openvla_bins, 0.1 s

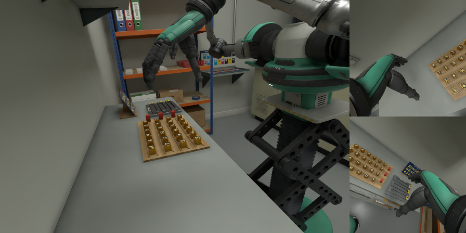R 49 -292 808, 8 92 37, -98 15 -15, 96, tips 15 -12 123, 21 106 124, 4 106 125, -13 107 122, -28 104 102. L 1 -87 395, 8 92 37, 98 -15 15, 96, tips 15 12 123, 21 -106 124, 4 -106 125, -12 -107 122, -28 -104 102. Camera 317, -8 -92 -37

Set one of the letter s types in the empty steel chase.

128 128 128 128 128 128 255 128 128 128 128 128 128 128 126 128 128 128 128 128 128 128 128 128 128 128 128 128 255 128 128 128 128 128 128 128 128 128 128 128 128 128 128 128
